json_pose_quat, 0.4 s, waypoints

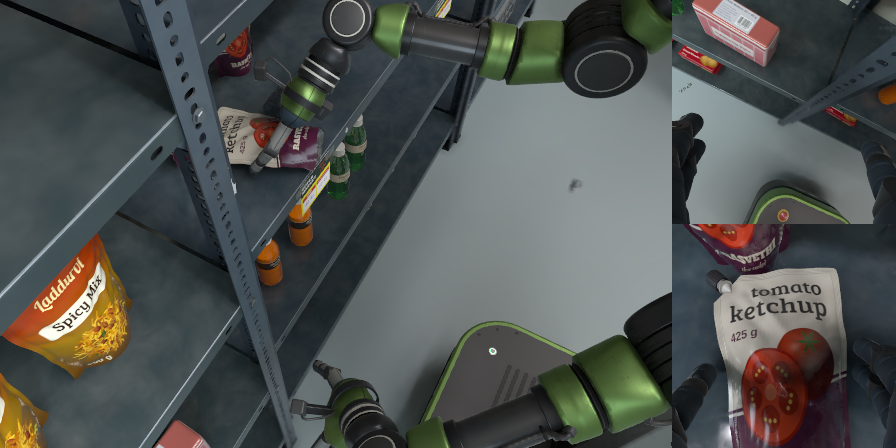R 661 24 960, 53 19 -83, 33 -94 0, 114, tips 0 -66 146, 12 65 147, -12 65 147. L 389 349 804, 50 6 -86, 34 -93 13, 126, tips 0 75 145, 12 -74 147, -12 -74 147. Camera 249 526 1665, 27 -48 -84, -87 -49 0
{"right": {"position": [0.661, 0.024, 0.960], "rotation": [0.051, -0.942, -0.160, -0.289], "gripper": 0.114, "thumb": [0.000, -0.066, 0.146], "index": [0.012, 0.065, 0.147], "middle": [-0.012, 0.065, 0.147]}, "left": {"position": [0.389, 0.349, 0.804], "rotation": [0.018, 0.947, 0.187, 0.260], "gripper": 0.126, "thumb": [0.000, 0.075, 0.145], "index": [0.012, -0.074, 0.147], "middle": [-0.012, -0.074, 0.147]}}

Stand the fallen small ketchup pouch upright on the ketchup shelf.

{"right": {"position": [0.662, 0.024, 0.953], "rotation": [0.050, -0.943, -0.162, -0.288], "gripper": 0.106, "thumb": [0.000, -0.061, 0.146], "index": [0.012, 0.062, 0.147], "middle": [-0.012, 0.062, 0.147]}, "left": {"position": [0.388, 0.349, 0.804]}}
